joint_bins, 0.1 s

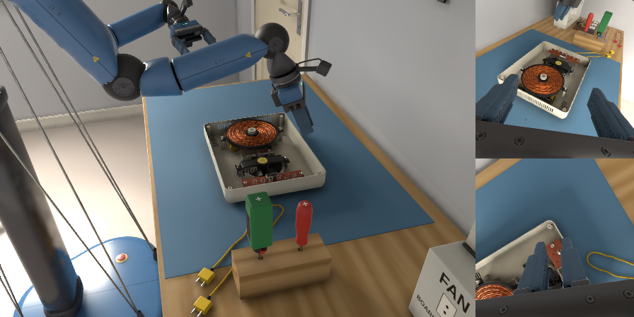R joints 2 25 80 -7 -83 -162, 663 -266 201, 37 -13 -92, -36 -93 -1, 20. L joints 26 2 99 71 -97 98, 487 179 255, 34 -87 -35, -93 -36 0, 94. Torso joints 832. Base. Camera 322 -1040 690, 18 80 -57, 97 -24 -3

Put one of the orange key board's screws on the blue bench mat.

128 129 126 129 128 126 57 128 128 128 128 128 128 255 128 128 128 128
